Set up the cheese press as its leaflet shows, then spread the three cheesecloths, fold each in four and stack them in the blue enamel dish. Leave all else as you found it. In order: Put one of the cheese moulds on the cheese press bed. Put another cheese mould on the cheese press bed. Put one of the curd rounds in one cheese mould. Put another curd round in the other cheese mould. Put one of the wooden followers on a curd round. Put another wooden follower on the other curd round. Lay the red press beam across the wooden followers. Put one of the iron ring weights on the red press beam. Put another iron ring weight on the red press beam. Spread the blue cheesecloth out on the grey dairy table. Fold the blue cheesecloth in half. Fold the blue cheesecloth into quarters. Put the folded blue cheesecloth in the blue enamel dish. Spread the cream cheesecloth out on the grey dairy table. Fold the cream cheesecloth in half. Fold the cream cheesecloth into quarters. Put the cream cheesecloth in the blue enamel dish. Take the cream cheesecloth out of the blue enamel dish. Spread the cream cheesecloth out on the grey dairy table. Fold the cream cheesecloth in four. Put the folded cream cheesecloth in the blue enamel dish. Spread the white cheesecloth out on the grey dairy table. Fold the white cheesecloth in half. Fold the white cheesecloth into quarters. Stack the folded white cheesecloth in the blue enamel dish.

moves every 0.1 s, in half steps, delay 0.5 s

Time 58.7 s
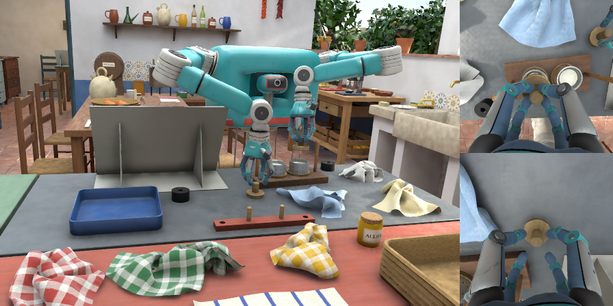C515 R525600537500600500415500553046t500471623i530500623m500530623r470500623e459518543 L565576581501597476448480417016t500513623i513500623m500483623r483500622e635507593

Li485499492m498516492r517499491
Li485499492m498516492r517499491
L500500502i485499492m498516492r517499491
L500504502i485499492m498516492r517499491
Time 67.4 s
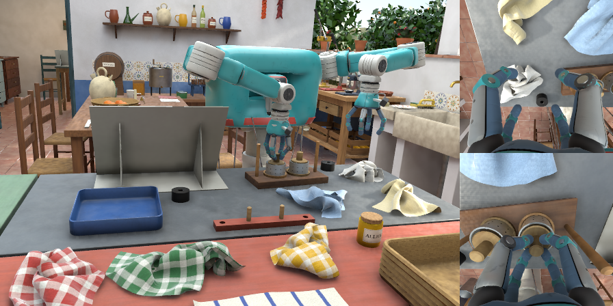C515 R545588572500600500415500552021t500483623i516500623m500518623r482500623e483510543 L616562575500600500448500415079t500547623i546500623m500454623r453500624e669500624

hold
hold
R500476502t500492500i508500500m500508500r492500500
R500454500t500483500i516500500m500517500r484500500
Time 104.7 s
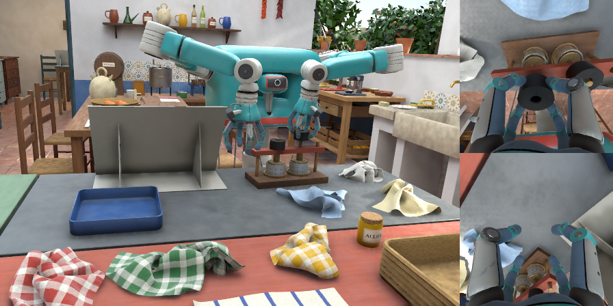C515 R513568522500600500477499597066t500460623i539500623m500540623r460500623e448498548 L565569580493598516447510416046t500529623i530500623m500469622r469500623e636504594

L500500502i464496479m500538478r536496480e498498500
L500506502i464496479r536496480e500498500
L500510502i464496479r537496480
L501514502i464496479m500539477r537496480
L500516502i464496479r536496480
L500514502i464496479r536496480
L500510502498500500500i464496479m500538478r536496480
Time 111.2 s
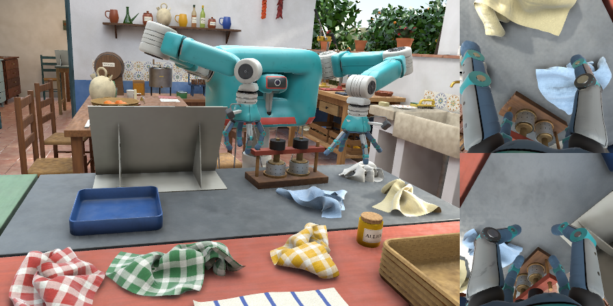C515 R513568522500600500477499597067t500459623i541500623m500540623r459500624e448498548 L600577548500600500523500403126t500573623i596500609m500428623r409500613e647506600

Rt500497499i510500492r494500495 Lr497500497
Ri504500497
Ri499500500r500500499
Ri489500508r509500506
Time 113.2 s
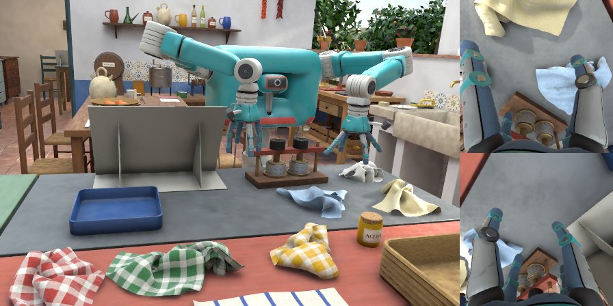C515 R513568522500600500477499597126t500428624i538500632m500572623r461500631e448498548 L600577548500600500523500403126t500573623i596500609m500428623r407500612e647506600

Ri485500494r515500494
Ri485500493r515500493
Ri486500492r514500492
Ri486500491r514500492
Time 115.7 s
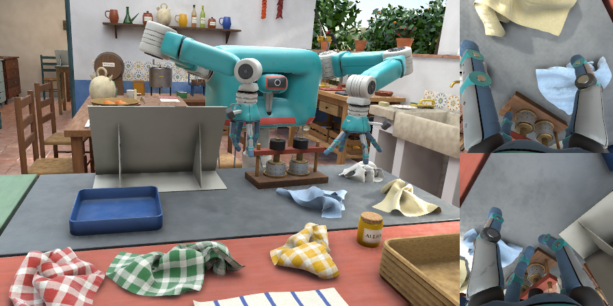C515 R513568522500600500477499597126t500426623i535500631m500572623r465500630e448498548 L600577548500600500523500403126t500573623i596500609m500428623r407500612e647506600

R507502506500504500500t500513499i488500499m500489499r512500499 L498500501500506500500t500487500m500512500
R516508510500508500500t500512499i489500499m500489499 L496506499500512500500t500487500
R525514516500512500500t500510499i491500499m500490499r510500499 L494510499500518500500t500490500m500510499
R532518520498514500500t500507500i490500500m500489500r511500500 L494514499500520500500t500493500m500510499
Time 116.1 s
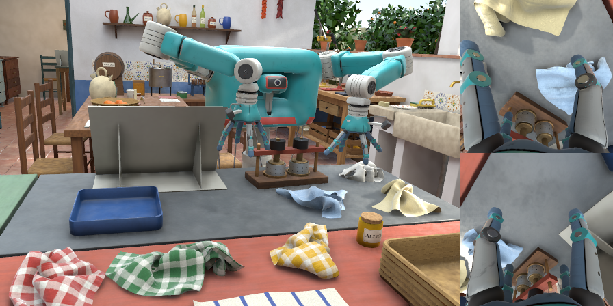C515 R513568522500600500477499597126t500427624i572500624m500572623r428500624e448498548 L600577548500600500523500403126t500573623i596500609m500428623r407500612e647506600

R536520521498516500500t500506500i489500500m500488500r512500500 L494514499500522500500m500511500
R536520521500516500500t500505500i489500500m500488500r512500500 L492514500500524500500t500495500m500512500
R534520521500516500500t500505500i489500500m500488500r512500500 L492514500500524500500t500495500m500513500
R534520521500516500500t500507500i489500500m500488500r512500500 L492516498500524500500t500493500m500512500
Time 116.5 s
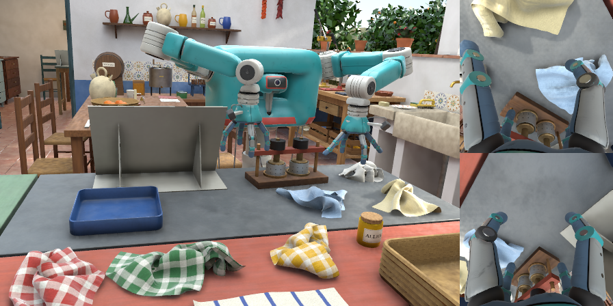C515 R516569523500600501481499598109t500439623i561500624m500561623r439500623e450499547 L599578547500600500518500402108t500560623i596500609m500439624r407500612e647507599

R536520521500516500500t500508500i488500500m500488500r512500500 L494514499500522500500t500492500m500512500
R536520519500518500500t500509500i488500500m500488500r512500500 L494514499500522500500t500492500m500512500
R534520521500520500500t500509500i488500500m500488500r512500500 L494514499500524500500t500492500m500512500
R534522521500520498500t500511500i487500500m500488500r512500500 L492514498500524500500t500491500m500512500
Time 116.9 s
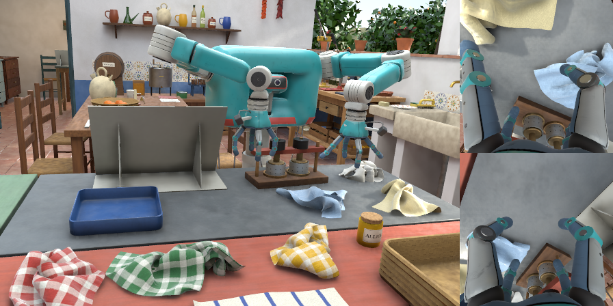C515 R524574527500600500492500600089t500446623i550500623m500548623r452500623e457501545 L598582547500600500500500400089t500554623i596500609m500451623r407500612e645510598

R532522520499520498500t500512500i488500500m500489500r510500500 L494514499500522500500t500488500m500512500
R532524520498518500500t500512500i494500500m500495500r505500500 L494512501500522500500t500488500m500505500e493502496
R530528520500514500500t500512500i495500500m500496500r504500500 L494512501500524500500t500488500m500505500
R526530519500508500500t500503499i493500498m500494498r506500498 L494512499500522500500m500502500
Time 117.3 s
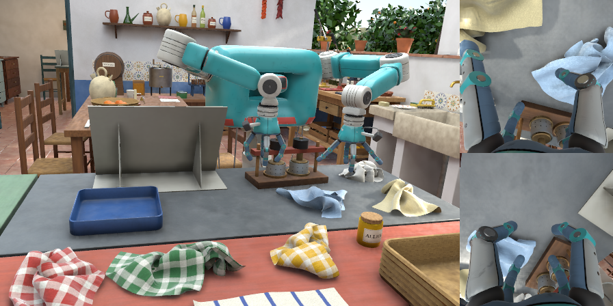C515 R531579531500600500506500600066t500456623i536500624m500535623r465500623e464504543 L596586546500600500483500401066t500544623i596500609m500465623r407500612e644513597

R522532518500506500500t500511495i479500491m500480491r520500491 L494518499500518500500t500493497i499500501m500514495r498500498
R522534518500504500500t500502499i497500499m500497499r503500499 L494522499498512500500t500497500i500500499m500501500r497500497
R520536517500504500500t500511497i489500495m500489495r511500495 L494528501t500493498i499500500m500509497
R519536517500506500500t500497503i510500504m500510504r490500504e524516502 L494532501500502500500t500487495i498500502m500516492r499500499
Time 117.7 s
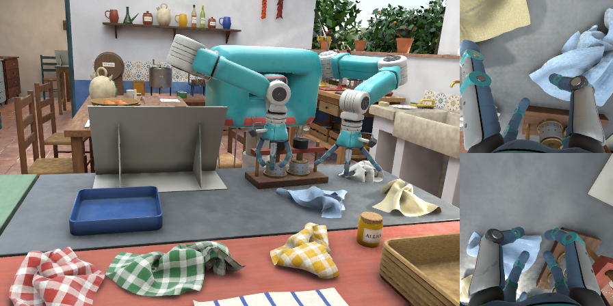C515 R539585535500600500520500598041t500470623i525500624m500525623r475500623e471508542 L595589546500600500466500406042t500531623i596500609m500476623r407500612e642514596

R515534514500506500500t500499501i502500501m500502501r498500501e526516502 L494530501t500501500i502500498m500498500r496500496
R514528512498504500500t500497503i510500504m500510504r490500504e518518502 L494526501t500503502m500491503r497500497
R510522511498504500500 L496518501
R506516510t500500501r495500502 L498512501t500502502
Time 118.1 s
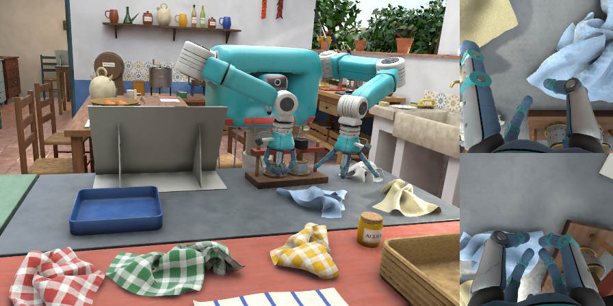C515 R544593539500600500524500597023t500478621i514500620m500514619r486500619e477513542 L594594545500600500456500410027t500523622i595500610m500483622r408500612e640517595

R503508505 Li502500498
L500500502
hold
hold
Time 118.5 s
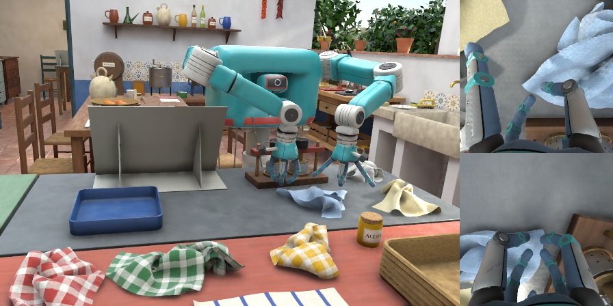C515 R547600541500600500527500596028t500477623i519500622m500519622r481500622e482516543 L593601545500600500455500411024t500521622i593500611m500483621r408500613e638521594

Li502500498
hold
hold
Li504500496
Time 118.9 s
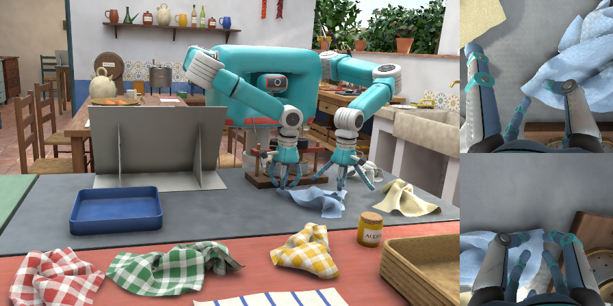C515 R548602542500600500528500596031t500477623i522500623m500523623r478500623e482517543 L593602545500600500455500411030t500522623i592500612m500478623r409500613e638522594

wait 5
R501502502 L500502502
R502508500 L500508502
R504514499 L500514502
R505518497 L498516501
R504518499 L498516501
R504516499 L500514502
R502512500 L500510502
R500506500 L500506502
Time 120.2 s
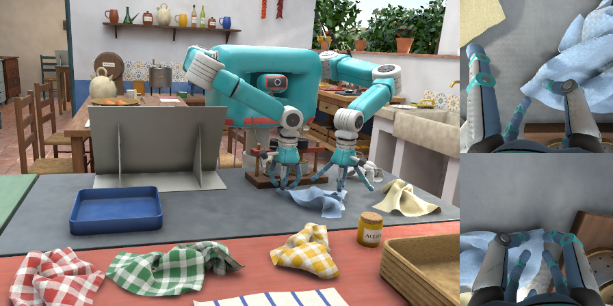C515 R548603542500600500528500596031t500477623i522500623m500523623r478500623e483519543 L593604545500600500455500411030t500522623i592500612m500478623r409500613e638523594

R500502500
hold
hold
Rt500504500i496500500m500496500r504500500 Lt500496500m500503500r495500496
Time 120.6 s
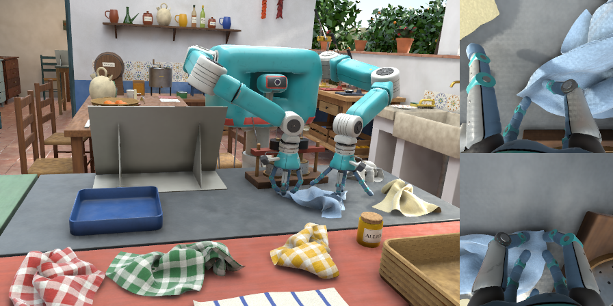C515 R549608541500600500528500596031t500477623i522500623m500523623r478500623e485522544 L593608545500600500455500411030t500522623i592500612m500478623r409500613e637525594

Ri495500500r505500500 Lt500495500m500504500
Rt500504500i495500500m500495500r505500500 Lt500495500m500504500
Rt500504500i495500500m500495500r505500500 Lt500495500m500504500
Rt500504500i495500500m500495500r505500500 Lt500495500m500504500
Rt500504500i494500500m500495500r505500500 Lt500495500m500504500
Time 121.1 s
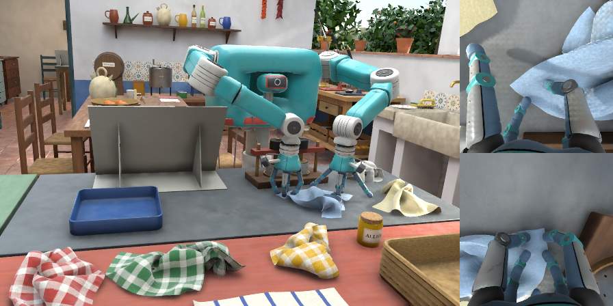C515 R550608541500600500528500596031t500478623i522500623m500523623r478500623e485522544 L592608545500600500455500411030t500522623i592500612m500479623r409500613e637526594

Rt500504500i494500500m500495500r506500500 Lt500495500m500504500
Rt500504500i494500500m500495500r506500500 Lt500495500m500504500
Rt500505500i494500499m500495500r506500499 Lt500495500m500504500
Rt500505500i493500499m500494500r507500499 Lt500495500m500504500
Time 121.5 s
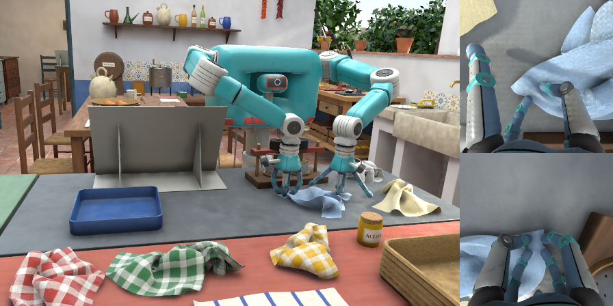C515 R550608541500600500528500596020t500483623i517500623m500517623r483500623e485522544 L592608545500600500455500411019t500515623i592500612m500483623r404500609e637526594

Rt500506500i494500499m500494500r503500499 Lt500496500m500504500
Rt500506500i494500500m500494500r502500499 Lt500496500m500504500
Ri493500501m500493500 Lt500495500m500504500
Rt500501499i492500501m500492501 Lt500495500m500505500
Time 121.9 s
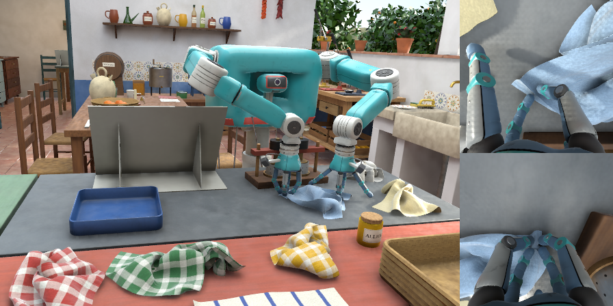C515 R550608541500600500528500596012t500487623i512500624m500512623r487500624e485522544 L593608545500600500455500411008t500509623i592500612m500487623r404500609e637526594

Ri492500500m500491500 Lm500506499
Rt500510494i487500492m500486492r511500494 Lt500492496m500510495
Rt500522487i470500476m500472475r526500482 Lt500479486i502500498m500527481r502500502
Rt500529477i459500456m500461456r535500468 Lt500470475i499500501m500539464r505500504
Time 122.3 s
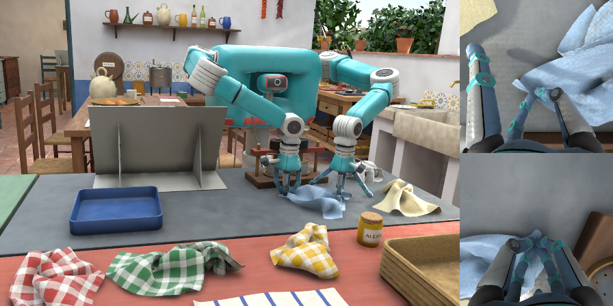C515 R550608541500600500528500596003t500491624i507500624m500508624r489500624e485522544 L592608545500600500455500411001t500505624i592500612m500491623r404500609e637526594

Rt500528476i457500453m500460453r535500465 Lt500468471i497500503m500541458r507500506
Rt500527477i458500455m500461457r534500466 L500502502i496500503
Rr534500467 Li496500503m500541459r505500504
Lt500468472i496500503r505500504
